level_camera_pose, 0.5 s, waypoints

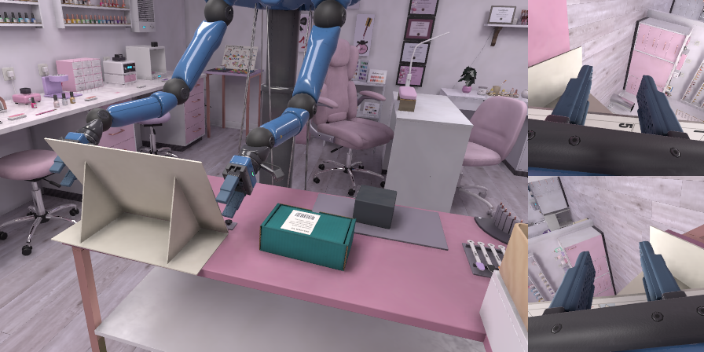R -540 410 930, -17 48 -86, 10 87 48, 50. L -75 410 785, -34 49 -80, -19 -87 -45, 50. Base. Camera 546, 1 39 92, 100 -4 0
R365603483483548414510587548050 L481602446466549420481413455050 B500500500

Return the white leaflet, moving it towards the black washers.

R370603480483548414510587547050 L475603447465549420480413455050 B500499500
